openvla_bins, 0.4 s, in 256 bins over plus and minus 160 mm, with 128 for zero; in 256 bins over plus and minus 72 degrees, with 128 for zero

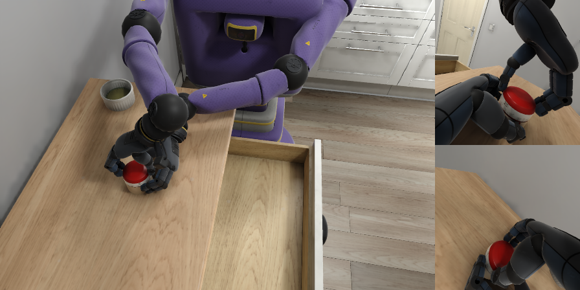R -186 55 764, 1 61 79, -100 -7 7, 55, tips 16 3 106, 26 74 107, 7 74 107. L -175 75 796, -76 65 3, -53 -64 56, 56, tips 17 -2 106, 26 -73 106, 7 -73 106. Camera 1575, -2 -61 -79

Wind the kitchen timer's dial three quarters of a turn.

128 128 128 128 128 128 213 128 123 128 128 135 128 128 136 129 128 128 128 128 128 128 127 128 128 128 128 128 128 128 128 128
